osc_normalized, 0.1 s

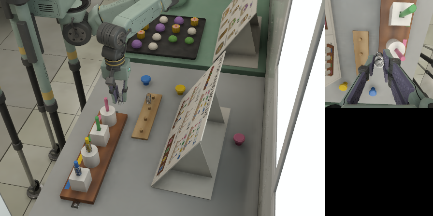R 474 -282 154, 0 1 -100, -100 -4 0, 18. Base. Camera 857 -1255 1081, -17 70 -69, 98 21 -2

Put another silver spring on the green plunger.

[-0.062, -0.114, 0.048, 0.000, 0.000, 0.000, 0.76, 0.000, 0.000, 0.000]
